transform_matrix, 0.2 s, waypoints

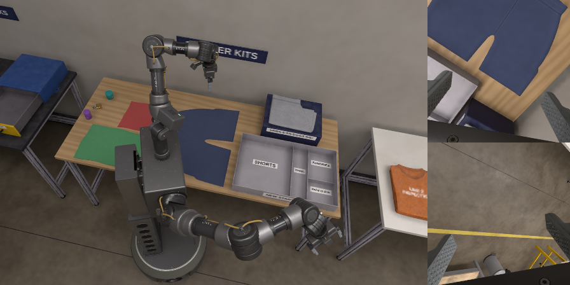R 672 -482 441, 50 -18 -85, 84 32 43, 110. L 337 446 510, 0 0 -100, 0 100 0, 110. Base. Camera 83 -774 1681, 15 57 -81, 98 -19 5
right matrix: -0.191 0.845 0.499 0.672 0.930 0.319 -0.183 -0.482 -0.314 0.429 -0.847 0.441; gripper: 0.110
left matrix: -1.000 0.000 -0.001 0.337 0.000 1.000 0.000 0.446 0.001 0.000 -1.000 0.510; gripper: 0.110
base: 0.000 0.000 0.000

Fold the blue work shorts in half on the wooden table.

right matrix: -0.191 0.845 0.500 0.672 0.930 0.319 -0.184 -0.482 -0.315 0.429 -0.847 0.441
left matrix: -1.000 0.000 0.000 0.336 0.000 1.000 0.000 0.446 0.000 0.000 -1.000 0.510
base: 0.048 0.000 0.000
